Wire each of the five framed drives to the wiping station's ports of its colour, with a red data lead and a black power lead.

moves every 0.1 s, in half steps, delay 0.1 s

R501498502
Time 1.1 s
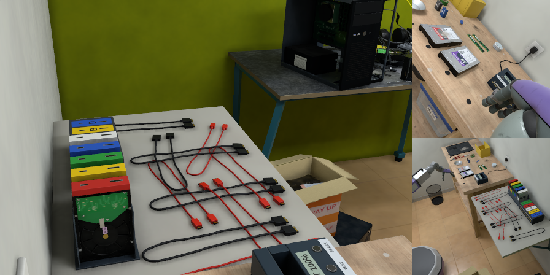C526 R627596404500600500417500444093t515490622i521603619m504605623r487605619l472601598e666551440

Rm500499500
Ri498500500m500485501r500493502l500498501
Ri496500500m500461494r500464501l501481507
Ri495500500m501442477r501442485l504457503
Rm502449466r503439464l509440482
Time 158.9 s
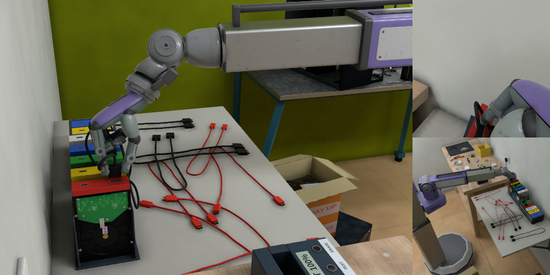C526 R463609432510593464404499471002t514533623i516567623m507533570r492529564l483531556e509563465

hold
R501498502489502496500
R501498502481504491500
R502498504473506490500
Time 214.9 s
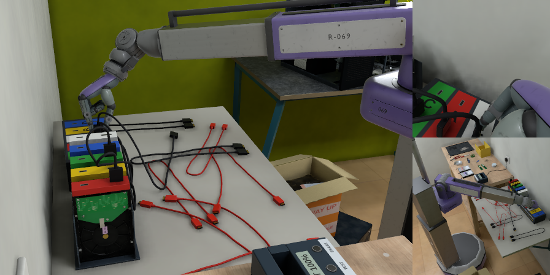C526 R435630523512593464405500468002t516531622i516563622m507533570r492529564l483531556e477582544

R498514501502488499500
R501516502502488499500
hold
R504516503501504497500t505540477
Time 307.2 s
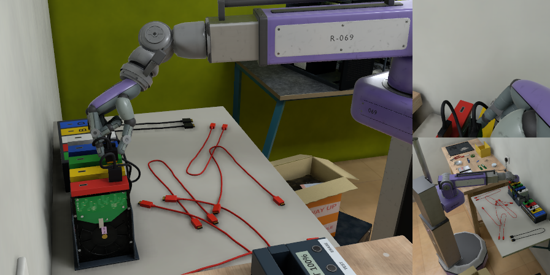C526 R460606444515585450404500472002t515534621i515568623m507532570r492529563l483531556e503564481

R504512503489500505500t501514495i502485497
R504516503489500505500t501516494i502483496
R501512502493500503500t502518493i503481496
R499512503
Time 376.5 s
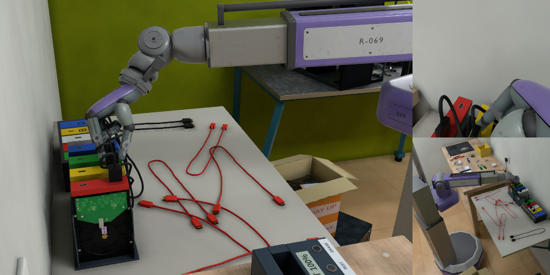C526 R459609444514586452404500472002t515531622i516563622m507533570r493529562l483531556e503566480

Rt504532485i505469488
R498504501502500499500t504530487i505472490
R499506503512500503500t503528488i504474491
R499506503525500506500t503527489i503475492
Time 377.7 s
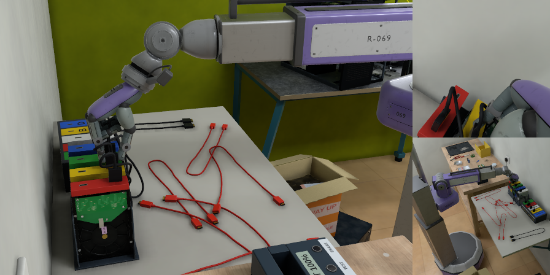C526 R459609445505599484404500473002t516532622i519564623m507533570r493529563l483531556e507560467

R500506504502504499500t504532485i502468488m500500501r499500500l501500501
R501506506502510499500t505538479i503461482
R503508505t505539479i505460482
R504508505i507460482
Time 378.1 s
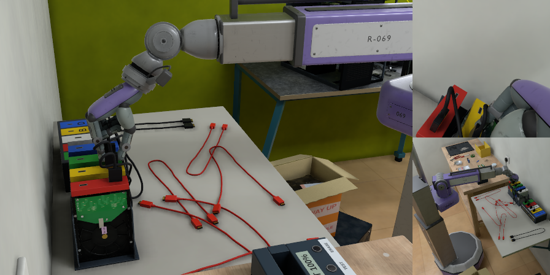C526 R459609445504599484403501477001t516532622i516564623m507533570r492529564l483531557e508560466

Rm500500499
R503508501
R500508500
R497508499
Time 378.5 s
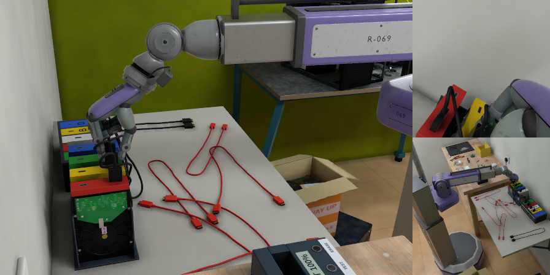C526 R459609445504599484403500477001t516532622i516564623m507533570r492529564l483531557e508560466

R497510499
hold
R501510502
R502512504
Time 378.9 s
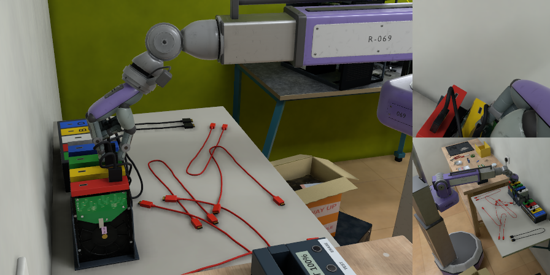C526 R459609445504599485403501477001t516532622i516564623m507533570r492529564l483531557e508560466

hold
R501512502
hold
hold
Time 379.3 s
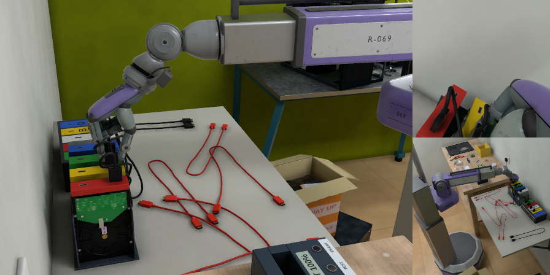C526 R459610445504599485403500477001t516532622i516564623m507533570r492529564l483531557e508560466

R501512502500494500500t505541476i508457479r500500499
R501512502500488500500
R499512503502484499500t505542475
R499512503502486499500i508456478
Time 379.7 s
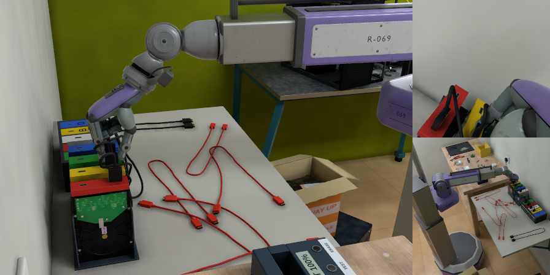C526 R459610445504599484404500472001t516533622i516565623m507533570r492529564l483531557e508560467

R499514503502490499500
R502514504
R502514504502504499500
R502514504502512499500
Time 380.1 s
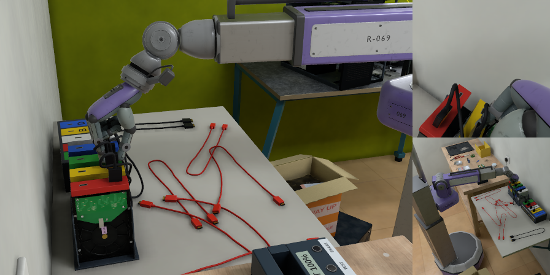C526 R459610445505599485406500467000t516534622i516566623m507533570r492529564l483531557e506560468

R501514502502516499500
R500514500500514500500
R501514502500510500500
R502516504502502499500
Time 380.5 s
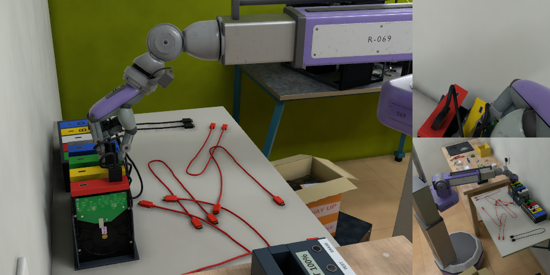C526 R459610445503599484403500476000t516534622i516566623m507533570r492529564l483531557e508560466

R501516502501494497500
R498516501501488497500
R498514501502484499500
R498516501502484499500
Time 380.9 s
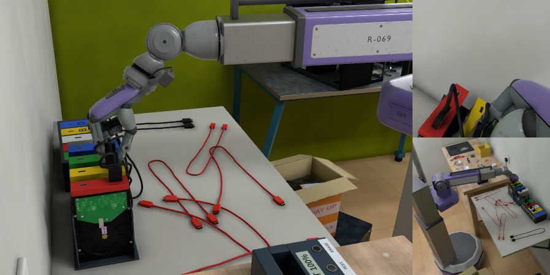C526 R460610445504599484404500473000t516534621i516566623m507533570r492529564l483531557e508560467

hold
R499516503
R501516502502504499500
R501516502502510499500
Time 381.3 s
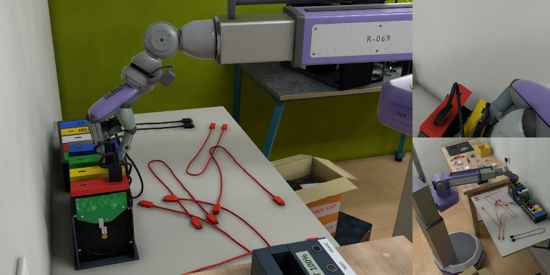C526 R460610445505599485406500467000t516534621i516566623m507533570r492529564l483531557e506560468

R501516502500514500500
R499516503499514498500
R499516503501510497500
R501516502
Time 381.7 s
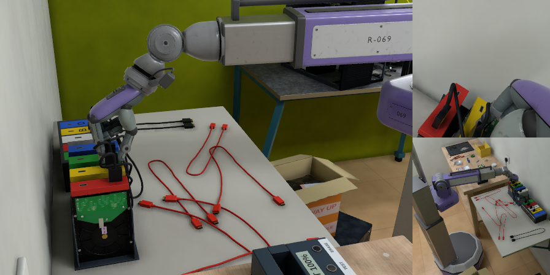C526 R460610445504599484403500475000t516535621i516566623m507533570r492529563l483531557e508561467

R501516502502496499500
R498514501500488500500
R498514501
hold
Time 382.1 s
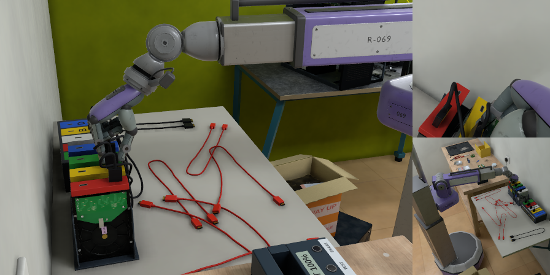C526 R460610445504599485404500471000t516535621i516567623m507533570r492529563l483531557e508561467

hold
Rt506540475i509452476
R501514502502498499500t506541475
R501516502502492499500
R500516500502488499500
R498516501499490498500
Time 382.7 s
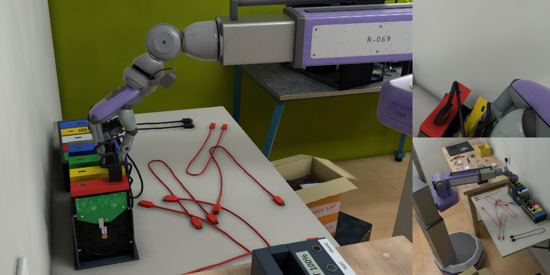C526 R460611445505599485405500469000t516536621i515568623m507533570r492529563l483531557e507561468

R501516502499496498500
R501518502499504498500
R503518501502512499500
R500518500502516499500
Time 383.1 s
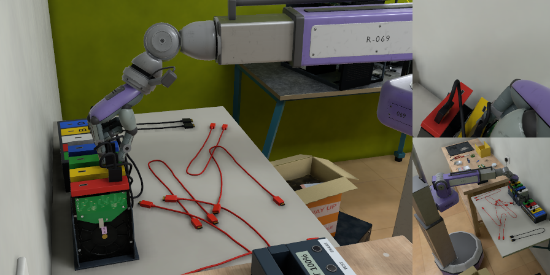C526 R460611445505599485406500465000t517536621i515568623m507533570r492529563l483531557e507561469

R499518498501516497500
R500518500
hold
R500518500500496500500
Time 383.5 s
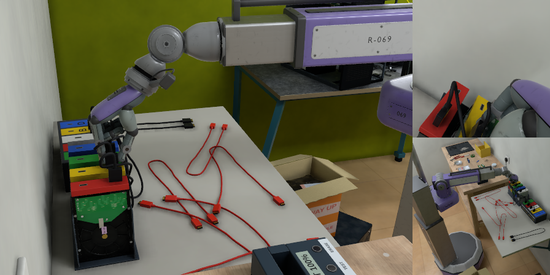C526 R460611445504599485403500475000t516537621i516568623m507533570r492529563l483531557e508561467

R498520501500488500500
R498520501502484499500
R497520499501484497500
hold
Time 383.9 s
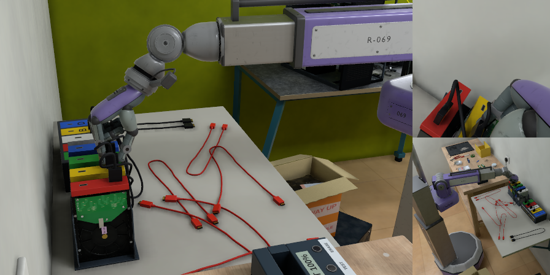C526 R460611445504599485405499469000t517537621i515568623m507533570r492529563l483531557e508561468

R501520502
R501520502501504497500
R500520500501512497500
R499520498500516500500
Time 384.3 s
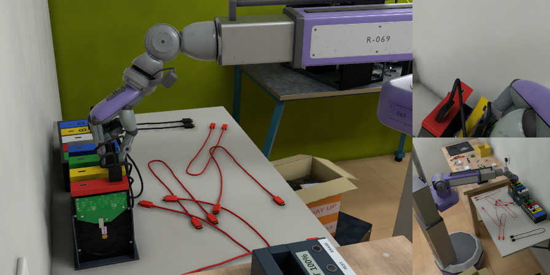C526 R460611446505599485406500466000t517537621i515569623m507533570r493529563l483531557e507561469

R499520498500514500500
R500520500501510497500
R501522502501504497500
R500522500501496497500
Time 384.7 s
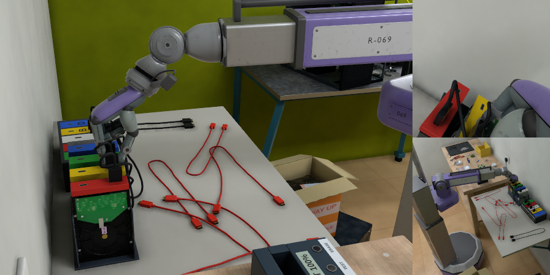C526 R460611445504599485403500475000t516537621i516569623m507533570r492529563l483531557e509561467

R498518501500490500500
R498516501499490498500
hold
hold
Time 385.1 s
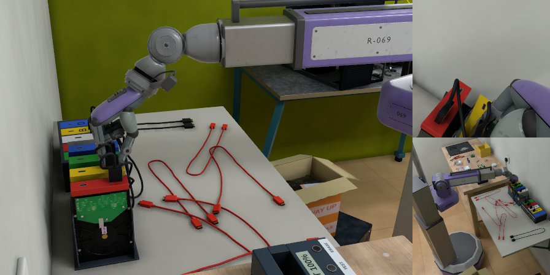C526 R460612445504599485404500471000t516537621i515569623m507533570r493528563l483531556e508562468

hold
R500512500t505535479i509453479m500500502r499500501l500500502
R500508500t501518491i504471491m500500506r499501506l501499505
R497506499t499495500i501495499m500502509r499502512l500500509
R497504499t498486501i500504500m500502509r499502510l500502512
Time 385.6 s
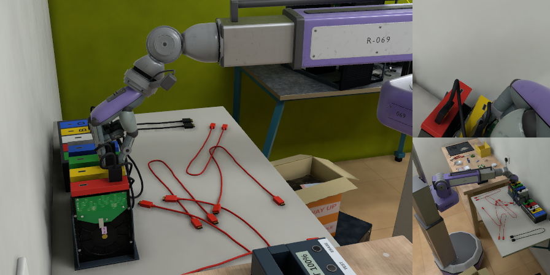C526 R460611445505599485404500470000t516535621i515568623m507532573r492529566l483530559e508561468

R500500500t499486501i500505500r499502508
R500498500t499488501i500505500m500501503r499501505
R498498501500500500500t500496500i500505500m500501503r499502506
Rt500501500m499501503r499502506l500501502
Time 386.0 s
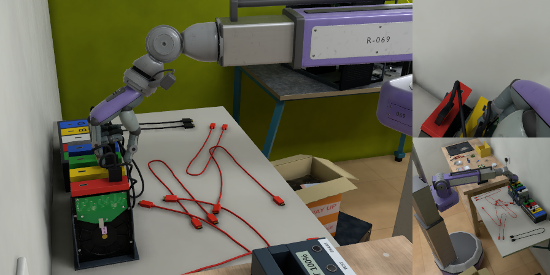C526 R460611445505599485405500470017t515521622i515571623m507535581r491530576l482532569e508561467

Rm499501503r500502506
Rt500501500m500501503
R498496501l501500501
R498490501m500501502
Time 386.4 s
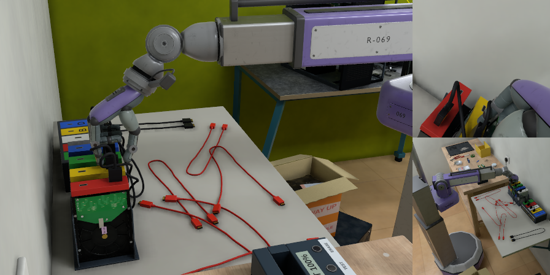C526 R460611445505599486405500470017t515523622i515572623m506536585r491532580l482533570e508561467

R499478503m500500502r500501501
R497466504r500501500
R496448506r500500499
R496436506r500499498
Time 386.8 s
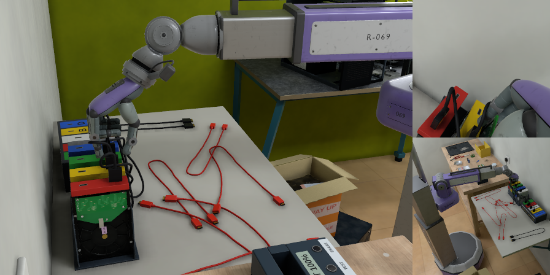C526 R460606446505599485405500470017t515523622i515572623m507536587r491533581l482533571e508558468

R500452504r500499497
Ri500501500
R500496500
Ri500501500
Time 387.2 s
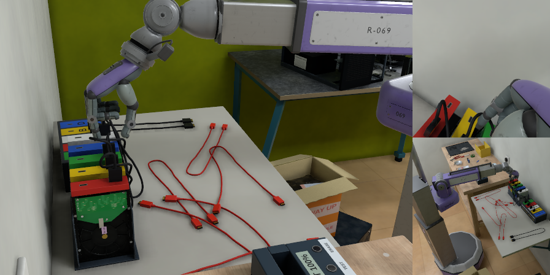C526 R459599446505599485405501470017t515523622i515573623m507536587r491532579l482532570e507551468

hold
R504486509t500503500i500499500
R511464524t500504500i500498500
R520456548
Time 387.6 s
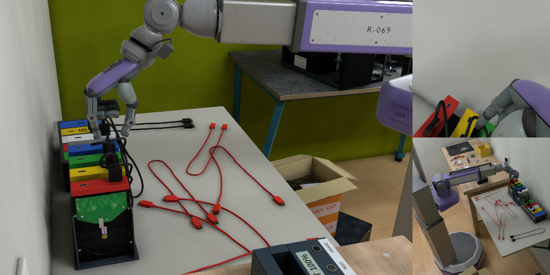C526 R459597447505599485405500470016t515524622i515572623m507536587r491532579l482532570e507550469

R533468575i500498500
R539488597
R544504603i500499500
R543516606t500502499
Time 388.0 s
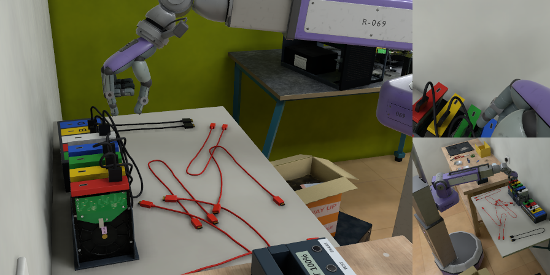C526 R465592460505599485405500470012t515526622i515570623m507536587r491532579l482532570e513545479

R546526607t501515496i501487498m500499497r500499496l500500498
R542530604t500499500i499500500m499500500r500499499l500500501
R542536604t500502500i500498500l500500501
R541540602t499492502i499506501m500501501
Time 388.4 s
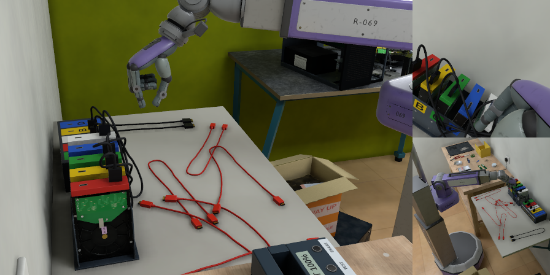C526 R474597482505599485405500470003t515532620i515565622m506536586r491531578l482532570e522549496

R543544601
R541546596t500496501
R540550594
R535550583
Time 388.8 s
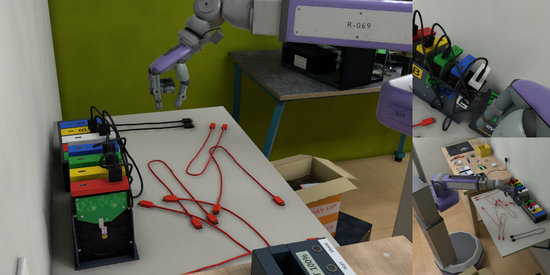C526 R483606502505599485405500470011t515527622i515569623m506536587r491531579l482532570e529556512

R530550574
R523538553
R512520525
R503504507
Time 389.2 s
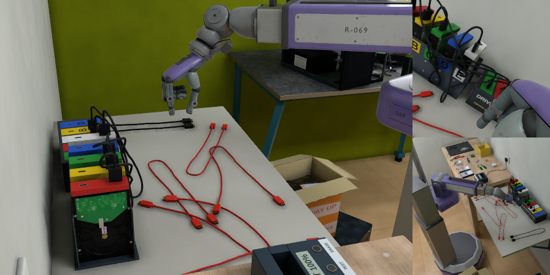C526 R488615514505599484405500470012t515526622i515569623m506536587r491531579l482532570e534564524

hold
hold
B501499500
B506493500
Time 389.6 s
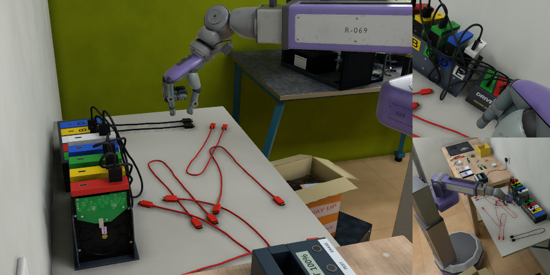C526 R488615515505599485405500470012t515526622i515569623m506536587r491531579l482532570e534564525

B517483500
B528472500
B535465500
B538462500
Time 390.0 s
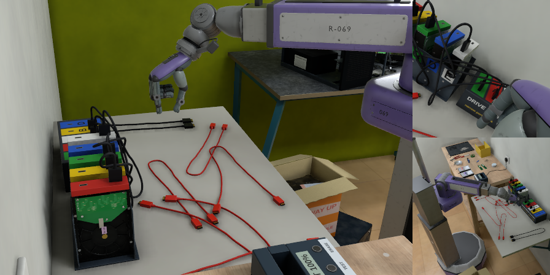C526 R480615517505599485405500470012t515526622i515569623m506536587r491531579l482532570e525564526

B537462501
B531469501
B520479500
B509491500
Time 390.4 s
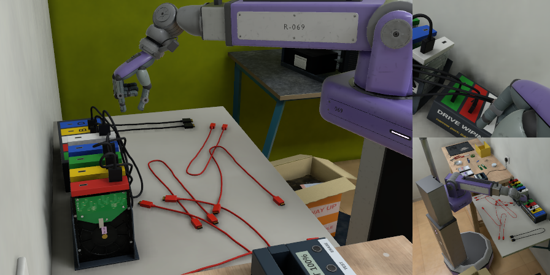C526 R456616521505599485405501470012t515526622i515569623m506536587r491531579l482532570e504564530

hold
hold
hold
hold
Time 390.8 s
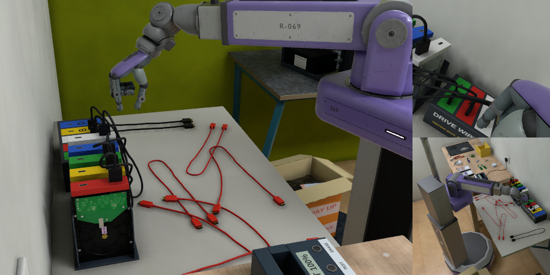C526 R456615521505599485405500470012t515526622i515569623m506536587r491531579l482532570e501564531

hold
hold
R512496525508514494500
R522492552519530489500
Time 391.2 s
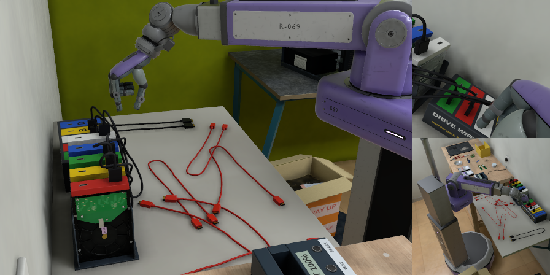C526 R455615522505599485404501470012t515526622i515569623m506536587r491531579l482532570e501564531

R529494570527544483500
R530500574533552480500
R529506577536556479500
R530510579538556478500
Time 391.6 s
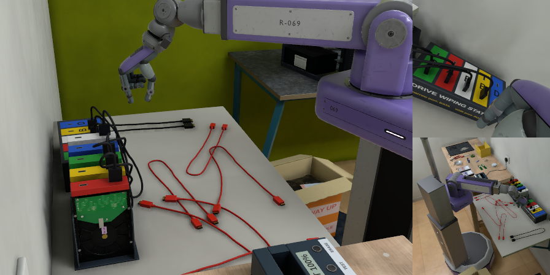C526 R461615534513599498401513496012t515526622i515569623m506536587r491531579l482532570e504561530

R529514581538556478500
R530518583538558478500
R530522583536558479500
R531528585537556476500
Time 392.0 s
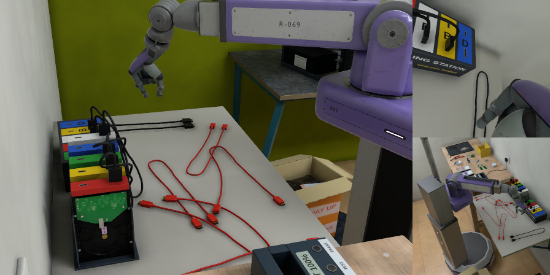C526 R468618552532594514413524543012t515526622i515569623m506536587r491531579l482532570e502561527

R531532585537556476500
R531536585537556476500
R532542587538556478500
R530550588537556476500
